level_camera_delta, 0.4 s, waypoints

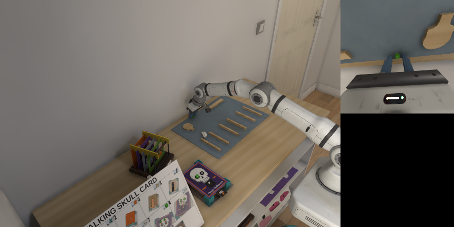R 80 1027 1359, -23 94 25, -73 0 -68, 28. Base. Camera 1049, -3 59 80, 100 5 0

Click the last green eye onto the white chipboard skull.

R500500500500500500472 B500500500
